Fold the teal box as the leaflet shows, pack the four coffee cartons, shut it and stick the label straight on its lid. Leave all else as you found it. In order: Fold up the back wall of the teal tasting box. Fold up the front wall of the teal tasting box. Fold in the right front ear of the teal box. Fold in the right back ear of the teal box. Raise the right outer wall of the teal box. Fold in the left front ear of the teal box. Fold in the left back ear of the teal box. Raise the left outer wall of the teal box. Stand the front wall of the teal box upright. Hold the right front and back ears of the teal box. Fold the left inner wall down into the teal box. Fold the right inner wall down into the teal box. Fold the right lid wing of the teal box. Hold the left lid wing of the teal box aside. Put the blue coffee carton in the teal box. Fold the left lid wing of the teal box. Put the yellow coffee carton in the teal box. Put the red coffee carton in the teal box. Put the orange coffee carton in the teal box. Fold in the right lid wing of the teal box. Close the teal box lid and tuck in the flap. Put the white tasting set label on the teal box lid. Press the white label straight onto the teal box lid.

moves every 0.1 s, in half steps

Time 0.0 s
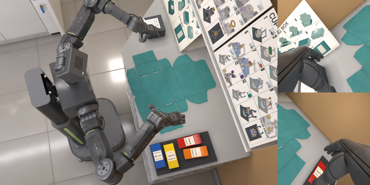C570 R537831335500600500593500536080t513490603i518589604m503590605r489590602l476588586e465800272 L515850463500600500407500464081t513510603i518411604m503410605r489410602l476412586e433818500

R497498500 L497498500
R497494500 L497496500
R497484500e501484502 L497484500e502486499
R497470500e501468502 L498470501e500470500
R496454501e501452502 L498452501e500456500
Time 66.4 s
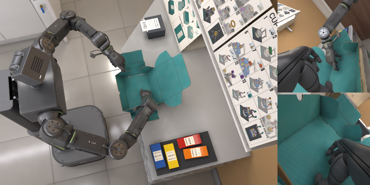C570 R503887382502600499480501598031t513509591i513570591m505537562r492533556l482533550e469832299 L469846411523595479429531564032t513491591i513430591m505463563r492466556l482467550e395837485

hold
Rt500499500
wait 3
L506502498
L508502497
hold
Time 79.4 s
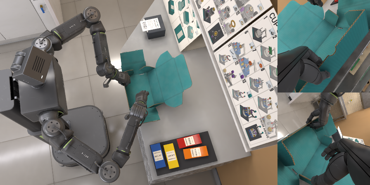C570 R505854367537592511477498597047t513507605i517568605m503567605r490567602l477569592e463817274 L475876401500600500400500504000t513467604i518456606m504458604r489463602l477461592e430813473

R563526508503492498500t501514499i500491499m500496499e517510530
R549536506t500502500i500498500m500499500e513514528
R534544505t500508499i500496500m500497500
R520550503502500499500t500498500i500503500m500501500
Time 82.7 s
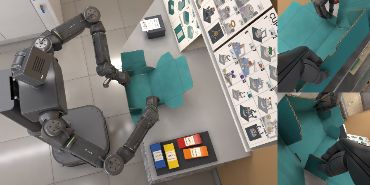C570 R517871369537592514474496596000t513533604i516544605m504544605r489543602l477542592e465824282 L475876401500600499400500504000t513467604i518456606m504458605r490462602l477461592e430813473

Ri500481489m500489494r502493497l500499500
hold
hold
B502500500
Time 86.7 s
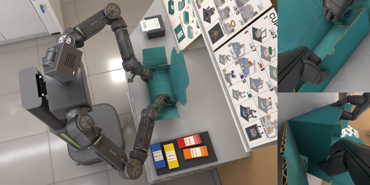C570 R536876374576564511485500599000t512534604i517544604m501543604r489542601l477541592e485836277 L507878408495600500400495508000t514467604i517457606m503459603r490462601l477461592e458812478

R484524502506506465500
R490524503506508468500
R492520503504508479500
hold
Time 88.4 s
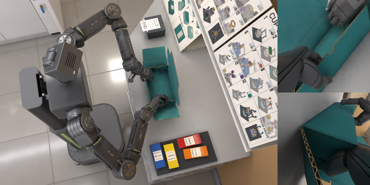C570 R535878375587549509490500600000t512534604i518544604m504543604r490543601l477541592e478846278 L507878408495600500400495508017t513477604i517446606m503449604r489449602l476448592e458813478

L497444500t500513500i500486499m501485501r500483500l500486500
L497428502499502498500t500506500i501494501m501489501l501490500e494456512
L497426510499508496500r500494500l501493499e486450518
L501432522497520490500m500497500e465456534
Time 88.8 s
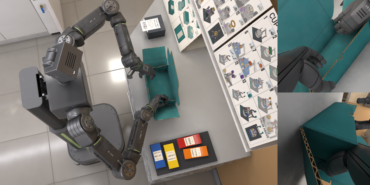C570 R535878375587549509490499600000t512534604i518544604m504543604r490543601l477541592e478846278 L506866409497600500401497510044t513489604i518432605m504433605r489433602l477431592e457806480

L505440534495530484500
L508444541493538480500l500499500
L510446547492540479500
L510446547492540479500
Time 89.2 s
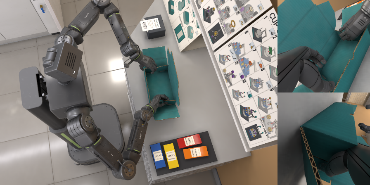C570 R535878375587549509490500599000t512534604i518544604m504543604r490543601l477541592e478846278 L508856416508600495406509532045t513489604i518432605m503432605r489432602l477430591e446801488

L510448547492540479500
L512448546492540479500
L512450546492542479500
R499512498 L514460552488542481500
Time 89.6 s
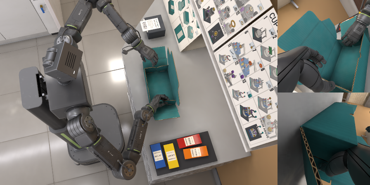C570 R535878375587549509490500599000t512534604i518544604m504543604r490543601l477541592e478846278 L511847424518598487418522554045t513489604i518432605m503432605r489432602l477430592e434798494

L519472558488542484500
L523486565488540487500
L526492568488542487500
L526496568488542487500
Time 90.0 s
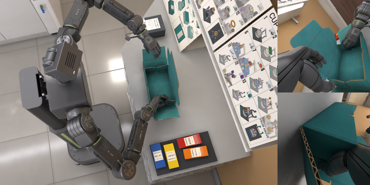C570 R535878375587549509490500599000t512534604i518544604m504543604r490543601l477541592e478846278 L515845435520595476436532570045t513489604i518432605m503432605r489432602l477430592e428799497

L526498568486544488500
L523504568487542490500
L518512571487538490500
L505532581492526493500e510528493
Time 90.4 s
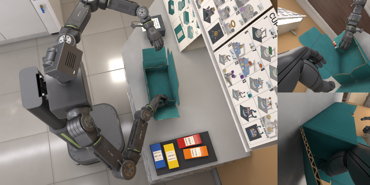C570 R535878375587549509490500599000t512534604i518544605m504543604r490543601l477541592e478846278 L519846447519591463457541580045t513489604i518432605m503432605r489432602l477430592e430808496

L493550588496512495500e503522498
L489544566
L494526535
hold
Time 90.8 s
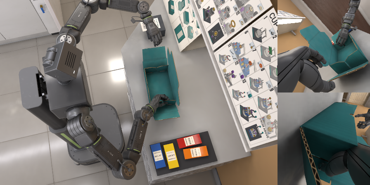C570 R535878375587549509490500599000t512534604i518544605m504543604r490543601l477541592e478846278 L517852458519590462460543581045t513489604i518432605m503432605r489432602l477430592e430811495

hold
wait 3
L500498497
L502498496
hold
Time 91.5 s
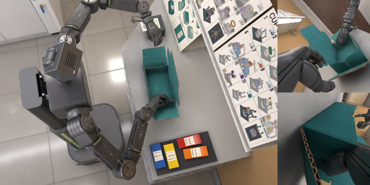C570 R535878375587549509490500600000t512534604i518544605m504543604r490543601l477541592e478846278 L518852458519591462459542581045t513489604i518432605m503432605r489432602l477430592e430810495

hold
hold
L490514517496488498500
L479530536492478496500e450524510
L470542550490468493500e434534512
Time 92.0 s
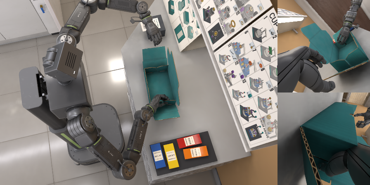C570 R535878375587549509490500599000t512534604i518544605m504543604r490543601l477541592e478846278 L517854460522590461455545578045t513489604i518432605m503432605r489432602l477430592e427812496

L470546550488468491500e436538508
L480564530490476493500e457546500
L492578503490488493500e484560489
L503574468488496491500e498568481
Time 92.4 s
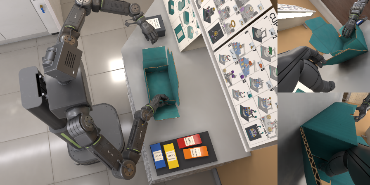C570 R535878375587549509490500600000t512534604i518544605m504543604r490543601l477541592e478846278 L513865466532586459447552567044t513489604i518432605m503432605r489432602l477430592e418820497

L508550444487500490500e502566479
L509516431487500490500e498554481
L509488428491500492500e496542485
L510468430492502493500e500534487
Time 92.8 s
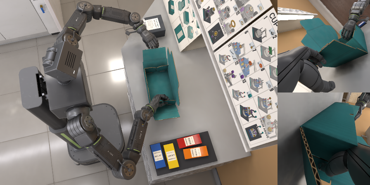C570 R535878375587549509490500600000t512534604i518544605m504543604r490543601l477541592e478846278 L515870457536581454449559563044t513489604i518432605m503432605r489432602l477430592e418830493

L511462432492508493500e510526487
L514460432492514493500
L515466429490520493500
L516474428487522492500
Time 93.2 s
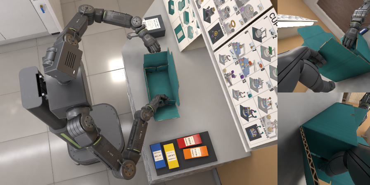C570 R535878375587549509490500600000t512535604i518544605m504543604r490543601l477541592e478846278 L517863444537577447456564563044t513489604i518434605m503432605r489432602l477430592e421833491

L517488425483524490500
L518506424480520487500e540560453
L515520429478516487500e531572444
L510522450483508490500i500497501m501497501e519556456
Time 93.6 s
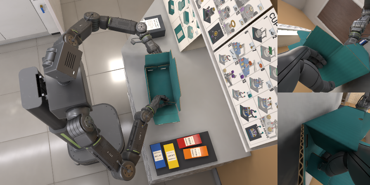C570 R535878374588547510489499599000t513534604i517545605m504542604r490540600l477541592e477846277 L520862432535567435469574560041t513489604i517436605m503435605r489432602l477430592e428842484

L503516470m501496501e509532476
Li501491502m501495501
Li502488502m501494501
Li502486501
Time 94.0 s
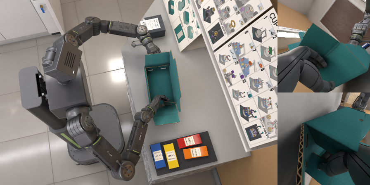C570 R535877374588547511488498599000t513534604i517545605m504542604r490540600l477541592e477846276 L520863430536563431471578556039t513489604i516441604m503434606r489432602l477430592e428846481

Li503484501m501494500
Li503483501
Li503483501
Li503483501
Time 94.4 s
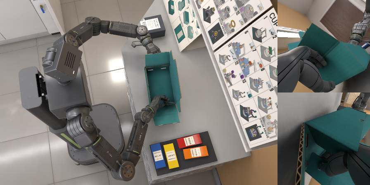C570 R535877374588547512488498599000t513534604i517545605m504542604r490540600l477541592e477846276 L520863430535563431471578556042t513489604i517437604m503431606r489432602l477430592e428846481

Li503483501
Li503483500m501498499
Li503482500
Li504482500
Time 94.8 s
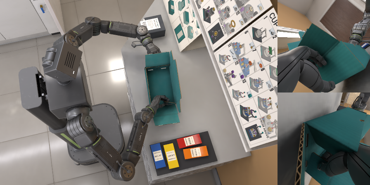C570 R535877374588547512488498599000t513534604i517545605m504542604r490540600l477541592e477846276 L520863430535563431471578556044t513489604i517435605m504430605r489432602l477430592e428846481

L500508493507502502500i504481500m500499500
L499516506512502506500m500500501
L498526517518500507500i504481499m500501500
L496532525520498510500i503482499m499502500
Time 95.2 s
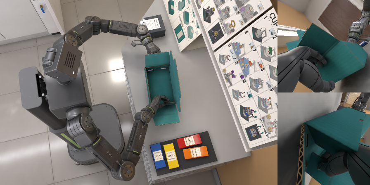C570 R535877374588547511488498599000t513534604i517545605m504542604r490540600l477541592e477846277 L520865431534567434469574560046t513489604i519431606m504430605r489432602l477430592e428845482

L496534531521494512500
L494536532522492513500
L492536539521488512500i500493499m500501500
L489532546519482508500i499497499
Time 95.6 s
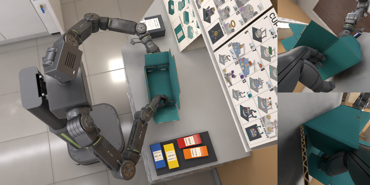C570 R535878375587548510490499599000t513535603i517545605m504543604r490541601l477541592e477846277 L519872438531577444462564566050t513489604i520421606m503432605r489432602l477430592e426842485

L486528555516478508500i499500499
L484518559512474506500i498503500
R498512497501500494500 L484512562508474507500i499505500e461472524
R499510496501500492500 L484504562508472507500i499508500
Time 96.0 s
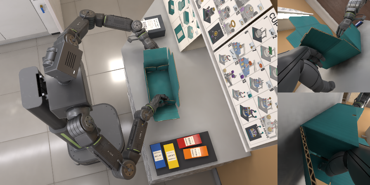C570 R535878375587548509490500600000t513535603i518545605m504544604r490543601l477541592e478847278 L517876448535582455450558565049t513489604i518423605m503432605r489432602l477430592e420839489

R500510497503500490500 L485502554506476505500i499508500
R502508496503500488500 L490500533i499506500
R502508496
L501500502500498500500
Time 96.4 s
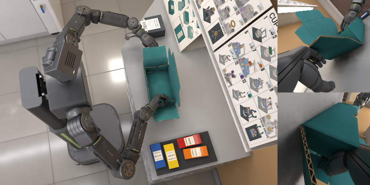C570 R535878375588546508491500600000t513535603i518545605m504544605r490543601l477541592e477847278 L515876456538584461442555560045t513489604i517431605m503432605r489432602l477430592e415835491

R500510497503498490500
L500500497
hold
hold
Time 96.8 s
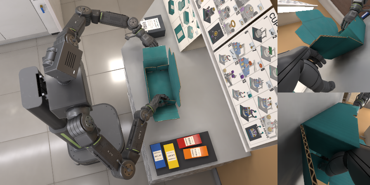C570 R535877375589545509490500600000t513535603i518545605m504544605r490543601l477541592e477847278 L515876456538584461442555560045t513489604i517432605m503432605r489432602l477430592e415835491

R502510496503500490500 L502492479498510497500
R503508498503500488500 L506484458492520493500
L509474446488528491500
L513470443487528490500
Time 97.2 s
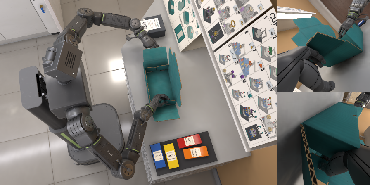C570 R535877375589544509490500600000t513535603i518545605m504544605r490543602l477541592e476848278 L516873449536580452451560563045t513489604i517432605m503432605r489432602l477430592e418838490

L514466445487526490500
L513466448486522491500
L513464448486520491500
L513464448484518492500
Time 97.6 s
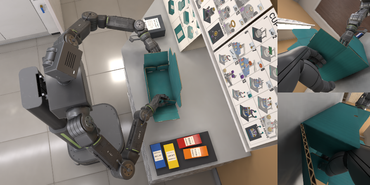C570 R535877375589544509490499600000t513535603i518545605m504544605r490543602l477541592e476848278 L518867440534574441463568564044t513489604i517432605m503433605r489432602l477430592e424841486

L511466444486514491500e530512483
L509470446488510494500
L506480461
L504490479496502498500
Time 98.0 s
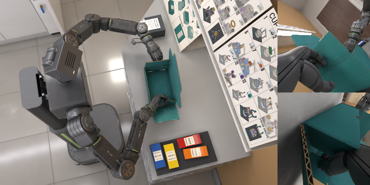C570 R535877375589544509490499600000t514536603i518546605m504544605r490542601l477541592e476848278 L520862432533569435469573561043t513489604i517435605m503433605r489432602l477430592e428843484

L501498492i501497501
Li501496501
Li502495501
Li502494501
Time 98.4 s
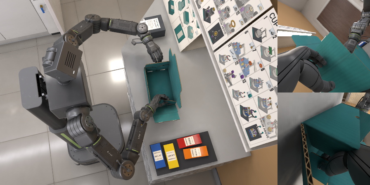C570 R535877375589544510490499599000t514536603i518546605m504544605r490542601l477541592e476848278 L520862431533568434470573561043t513489604i518435605m503433605r489432602l477430592e428843483

hold
Li501494500
Li501494500
L499498498
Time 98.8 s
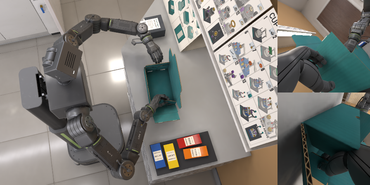C570 R535877375589544510490499599000t514536603i518546605m504544605r490542601l477541592e476848278 L520862431533568434470573561044t513489604i518433606m503433605r489432602l477430592e428843483

L499480498500500500500
L500464493496500498500i500494500
L502468476493500498500
L506484461493500498500
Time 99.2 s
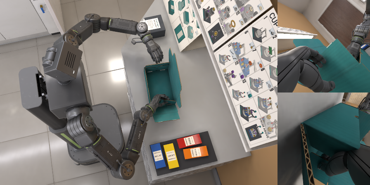C570 R535877375589544509490499599000t514536603i518546605m504544605r490543601l477541592e476848278 L520857429534566433470575559046t513489604i518429606m503433605r489432602l477430592e428842484

L505506456501500502500i500499500
L505520464512500506500
L503530478526500511500i500501500e516474511
L502534489535500516500
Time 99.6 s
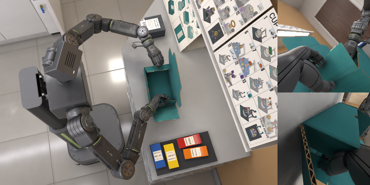C570 R535877375589544509490500600000t514536603i518545605m504544605r490543602l477541592e476848278 L521861424531572438468569565045t513489604i518430605m503433605r489432602l477430592e430842483

L499546496540500520500
L499552498539498518500i500501499
R501510494 L500538497527500512500
L500518497515500506500i500504500
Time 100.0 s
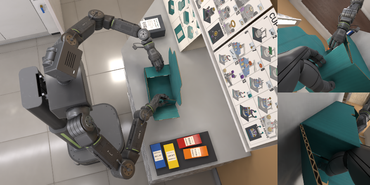C570 R535877375589544509491500600000t513536603i518545605m504545605r490544602l477541592e476848278 L520868424523586454462552577046t513489604i518431605m503430605r489432602l477430592e434837485

hold
Lm500503500
hold
L500504497504500502500i500502500m500504500
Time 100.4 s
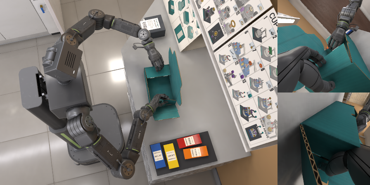C570 R535877375589544508491500600000t513536603i518545605m504545605r490544602l477541592e476848278 L520868425523586455461550577046t513489604i518431605m504430605r489432602l477430592e434836485

L502506493515506506500
L504512489527514512500m500505500
L509520488532522513500m500505500
L509528488534528512500
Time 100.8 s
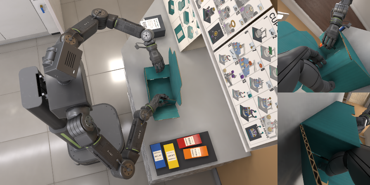C570 R535877375589544508491500600000t513536603i518545605m504545605r490544602l477541592e476848278 L521871424514593466466537587043t513489604i518433605m503433605r489432602l477430592e439833484

L508532494534530512500
L508530501536528511500
L506526508538526511500i500499500
L506522511536524508500m500502500e546472478
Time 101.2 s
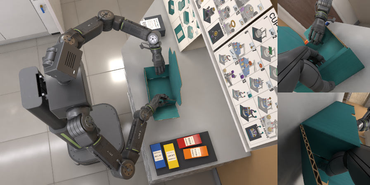C570 R535877375589544508491500600000t513536603i518545605m504545605r490544602l477541592e476848278 L522876425503599485480516597044t513489604i518432605m503433605r489432602l477430592e449830480

L503514508525516506500
hold
L500502500506502501500m500501500
hold
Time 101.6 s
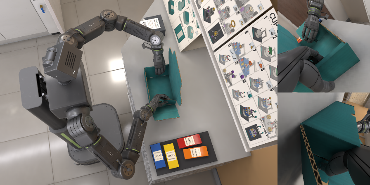C570 R535877375589544508491500600000t513536603i518545605m504545605r490544602l477541592e476848278 L522878426501600493485507599044t513489604i518432605m503433605r489432602l477430592e453828478

hold
Rt503524487i499486494m500492496r500497499 L502506503508506501500t500497500i500503500m500501500r500504500l500504500
Rt501508497i500496498m500498499r500499500 L506512508514510502500t500495500i500505500r500505500l500506500
Rt500499500i499501500m500501500r500501500l500501500 L506512508514510502500i500501500m500501500r500505500l500506500
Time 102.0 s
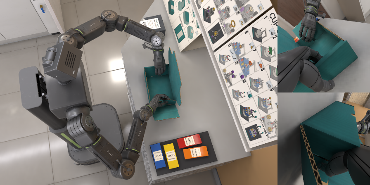C570 R535877375590544508491500600000t514535604i521545605m505545605r489544602l477541592e476848278 L522878427501600497488503599041t513487604i518433605m503433605r489435602l477433592e454827477

R502506496m500502500r500502500l500502500 Lt500496500i500499500m500500501r500501500l500506500
R502474496t500499500i499502500m500502500r500502500l500503500 L501506502t500496500m500499500l500506500
R500438497502498493500t500499500i500503500m500502500r500503500l500503500 L500506500l500505500
R500412500503498498500t500494500i500507500m500506500r500508500l500509500 L499506498t500497500l500505500
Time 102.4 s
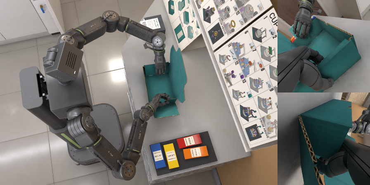C570 R536871375590543509490499600004t513532604i518549605m505548605r489548602l477544592e477847277 L523880427500600500490500600038t513483604i518432605m503432605r489435602l477441592e455827476

R494410502504498505500t499486500i500512500m500511500r501509499l500517500 L497506500t500499500i500501500m500501500l500496500
R488432504506502518500t500486500i499511500m499513500r500511500l500514500 Lt501485497i500508499m500505499r500502499
R485458506508504531500m499509500r500509500l500511500 L497504500t503471490i499516497m500509498r500504499
R483476508510504540500l500506500 Lt504463483i499521495m500511497r500505499
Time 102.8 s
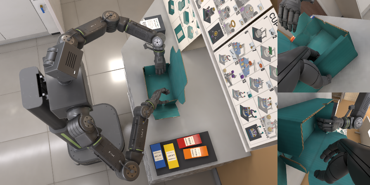C570 R534861376584553510492494600030t513518604i517561605m504561605r490560602l477561592e482840276 L523881428500600500490500600020t513470602i518437605m503437604r489438602l477437592e455827476

R483482508511504544500i500501500 Lt503473487i499519496m500509498r500504500
R483482508512504546500 Lt503478490i500523494m500513497r501505500l500504500
R483482508512504546500e524468505 Li500523493
R483482508511504544500 Lt503478489i499523492m501513496r500505499l500505500
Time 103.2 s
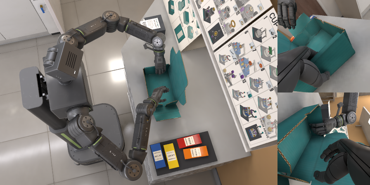C570 R531859377569571512497487599031t513517604i517561605m504561605r490562602l477563592e486835277 L523881427500600500490500600013t514467601i518441605m503442604r490442602l477440592e455827476

R483484508511504544500 Lt503476487i499522492m501512496r500504499l500504500
R483484508511504544500 Lt503475487i499522492r500504499l500504500
R485484506512504546500
R485484506512504546500
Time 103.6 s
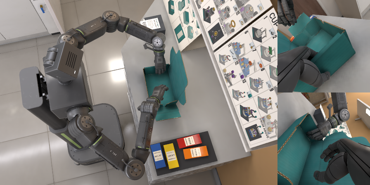C570 R528856379545588516505480598031t513517604i517561605m504561605r490562602l477564592e488831278 L523881427500600500490500600012t513467602i518443605m504443604r490444601l477445592e455827476

R485484506511504544500
R486484508511504544500
R484486509511504544500t500500501
R486486508512504546500
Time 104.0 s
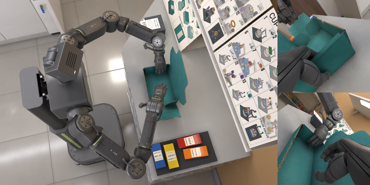C570 R525854380521596521513476596032t513517604i517561605m504561605r490562602l477564592e490829279 L523881428500600500490500600012t513467602i518443605m504443604r490444601l477445592e455827476

R485486506511504542500
R488490504509504528500
R492496503504502515500
R496498501
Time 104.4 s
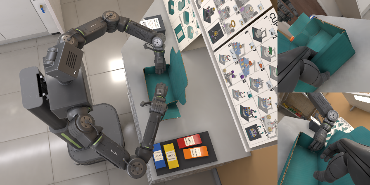C570 R523853381505597525519474595032t513517605i517561605m504561605r490562602l477564592e491829279 L523881427500600500490500600012t513467602i518443605m504443604r490444601l477445592e455827476

hold
hold
Lt502476487r500504499
hold
L497498500
L496498501
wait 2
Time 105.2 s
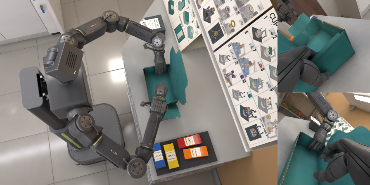C570 R523853381505597525519474595032t513517605i517561605m504561605r490562602l477564592e491829280 L523881428500600500490500600011t513467602i518443605m504444604r489445601l477445592e455827476

hold
R500512517497516500500t500504500i500498500m500497500r500497500l500498500 Lt502476488r500504499
R503524538494530502500t500506500i500496500m500495500r500495500l500496500
R504532552492542503500i500496500m500495500r500495500
